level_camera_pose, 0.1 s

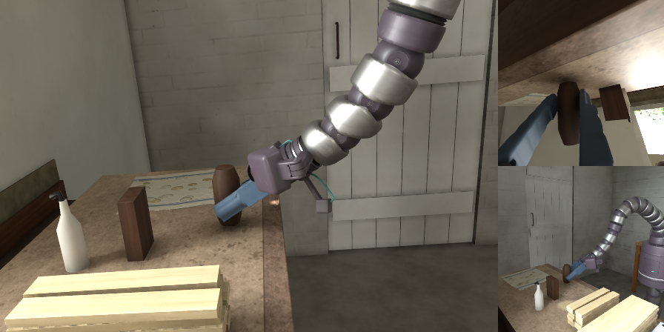R -74 321 750, -77 57 27, -33 0 -94, 51. Camera 367, -2 30 95, 100 8 0
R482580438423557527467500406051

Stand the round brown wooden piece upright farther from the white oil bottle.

R483583437423558527467500406041
